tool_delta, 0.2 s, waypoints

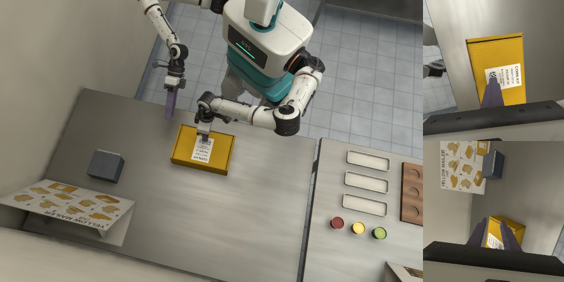R -170 1244 588, -18 64 -75, 15 77 62, 40. L -20 1322 514, -4 98 -17, -23 -18 -96, 0. Base. Camera 2272, 0 93 35, 100 0 0

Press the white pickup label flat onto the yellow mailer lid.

R500500499500500500500 L517503471500500500525 B500500500
